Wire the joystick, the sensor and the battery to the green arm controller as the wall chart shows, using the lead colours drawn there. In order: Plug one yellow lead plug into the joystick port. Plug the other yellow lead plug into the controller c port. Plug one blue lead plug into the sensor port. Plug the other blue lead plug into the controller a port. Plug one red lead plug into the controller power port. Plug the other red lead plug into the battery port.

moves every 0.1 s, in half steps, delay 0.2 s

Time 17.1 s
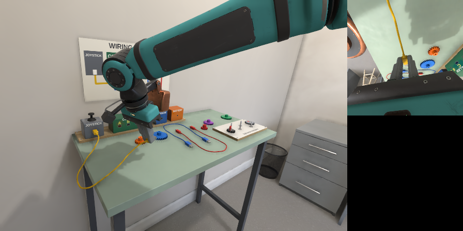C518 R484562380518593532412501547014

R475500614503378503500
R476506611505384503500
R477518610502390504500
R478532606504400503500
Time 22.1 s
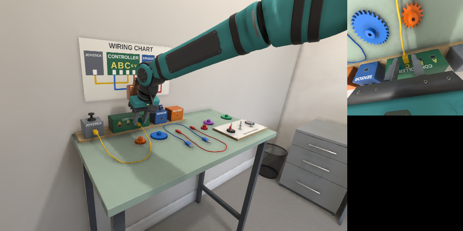C518 R470567424475592529424500435033

R597482488500400500500
R593490493500396500500
R590494495500390500500
R592496496500384500500
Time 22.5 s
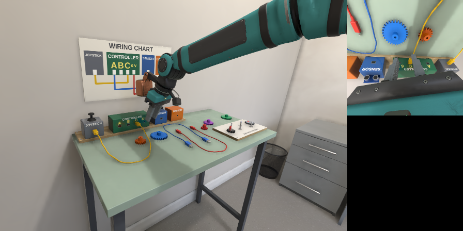C518 R484562421466593515459500409033

R594496498500378500500
R594498497500374500500
R595498498500372500500
R596498497498372500500
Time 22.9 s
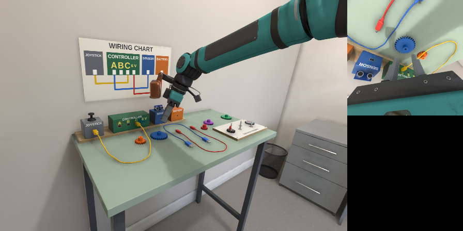C518 R497561420463593494517501401033

R597498497498372499500
R598498497498374499500
R602500495500374497500
R604504496500374497500
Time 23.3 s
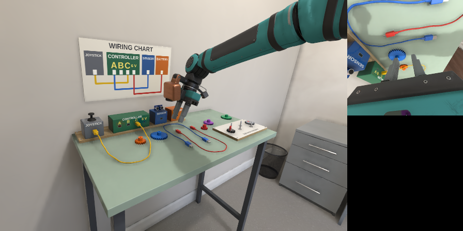C518 R511562420473593473573501432033

R608512497500378496500
R603524496499386496500
R593534496499406496500
R574538497500432496500
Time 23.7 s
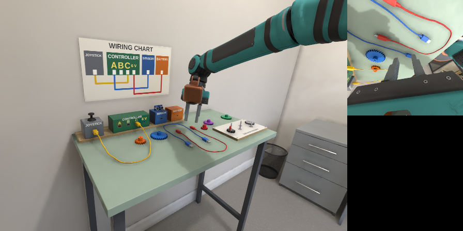C518 R526563420494593464599502488033

R552534498500460496500
R531522499
R516512500500492498500
hold
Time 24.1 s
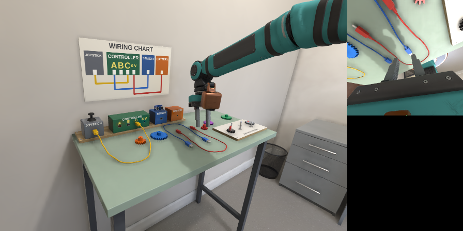C518 R537568419508593464597501524033

hold
hold
R503514490
R502532484
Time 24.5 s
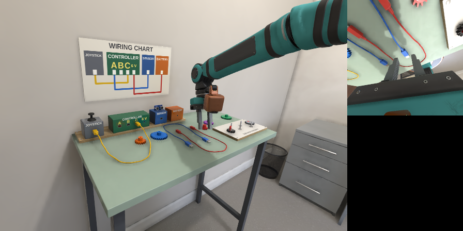C518 R538569419509593464597500526033

R504546478
R505550481
R504544485
R503534490500500500496
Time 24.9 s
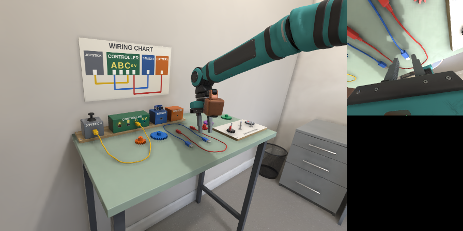C518 R539575417509593464597500526033

R502522494
hold
hold
hold
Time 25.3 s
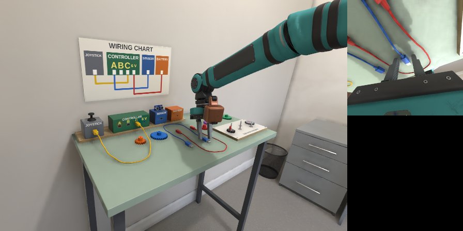C518 R539579416509593464597500526033

R501498498500500500470
hold
hold
hold
